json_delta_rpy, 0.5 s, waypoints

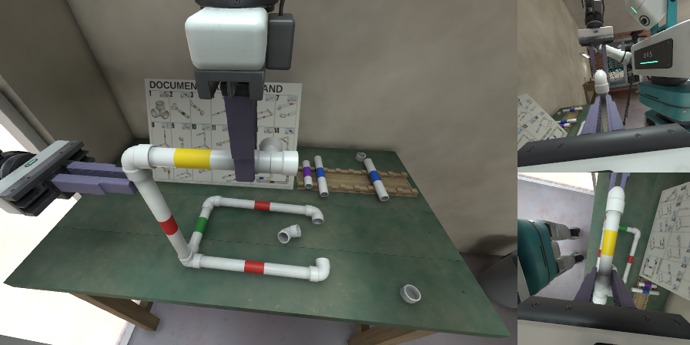R 360 -34 356, 3 -1 -100, 97 -23 3, 32. L 406 147 303, -27 -96 0, -96 27 0, 12. Base. Head -10 44. Camera 151 -14 536, 71 -13 -69, -17 -98 0

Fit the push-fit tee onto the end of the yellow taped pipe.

{"right": {"position": {"x": 1.1, "y": 4.3, "z": 0.0}, "rotation": {"roll": 0.2, "pitch": -0.1, "yaw": 0.0}, "grip": 0.00}, "left": {"position": {"x": -0.9, "y": -1.8, "z": 0.0}, "rotation": {"roll": -0.1, "pitch": -0.5, "yaw": -0.4}}, "base": {"forward": 0.1, "left": 0.0, "turn_left": 0.0}}
